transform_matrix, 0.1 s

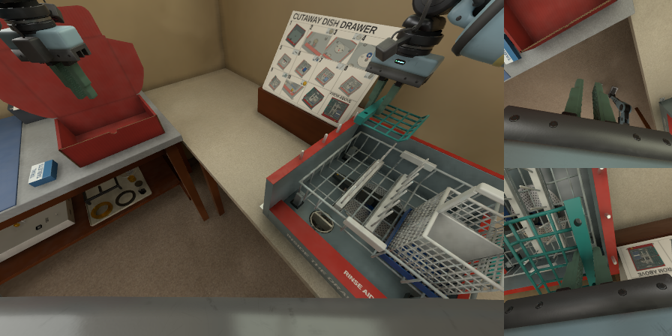R 597 -312 274, 0 1 -100, 77 64 1, 17. L 597 404 310, -1 0 -100, 3 -100 0, 16. Base. Camera 200 0 501, 65 0 -76, 0 -100 0
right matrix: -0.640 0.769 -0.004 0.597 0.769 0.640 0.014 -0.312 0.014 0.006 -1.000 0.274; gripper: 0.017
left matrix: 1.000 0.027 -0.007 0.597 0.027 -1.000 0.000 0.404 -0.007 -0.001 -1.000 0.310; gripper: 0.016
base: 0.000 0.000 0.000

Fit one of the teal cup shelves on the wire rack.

right matrix: -0.639 0.769 -0.004 0.615 0.769 0.639 0.014 -0.308 0.014 0.006 -1.000 0.266; gripper: 0.009
left matrix: 1.000 0.027 -0.008 0.597 0.027 -1.000 0.001 0.404 -0.008 -0.002 -1.000 0.310
